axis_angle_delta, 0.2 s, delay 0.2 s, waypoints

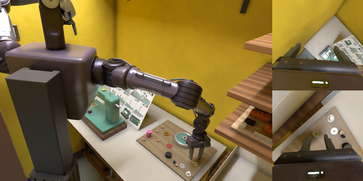R 104 -660 67, -15 -4 -99, -26 96 1, 42. L 601 212 554, 39 -1 -92, -1 -100 0, 110. Base. Camera -601 -372 822, 87 7 -48, 11 -99 6

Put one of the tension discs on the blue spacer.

right position: -0.6 -1.0 -1.7; rotation: -0.28 0.01 -0.96 1.8
left position: 0.0 0.0 0.0; rotation: -0.24 0.97 0.02 0.5
base: 0.0 0.0 0.0
